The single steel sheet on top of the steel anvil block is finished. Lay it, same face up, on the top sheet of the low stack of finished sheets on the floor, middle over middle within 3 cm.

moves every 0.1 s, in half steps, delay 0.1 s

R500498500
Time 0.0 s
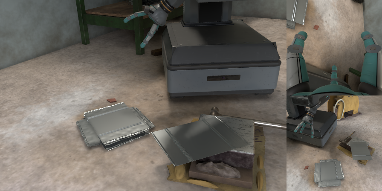C526 R491575556430570515486467593142t500418647i571541647m429541647e499466522

R500504500
R500518500e500518500
R500536500e500538500
R500554500e500556500
R500562500e498566500
R500558500e498560500
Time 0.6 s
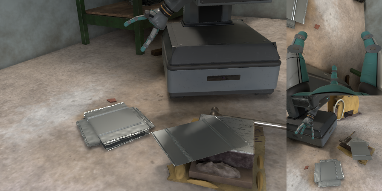C526 R491582556430570515486467593142t500418647i571541647m429541647e499474522

R500550500e500552500
R500544500e502544500
R502534500e502534500
hold
R500506500
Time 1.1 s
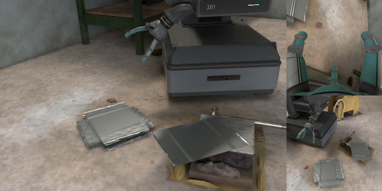C526 R491592556430570515486467593142t500418647i571541647m429541647e499483522

hold
hold
hold
R501494484499500496500t500502500i498499500m502499500
R503486466498500491500t500512500i490494500m510494500
R505474436497500483500i490494500m510494500
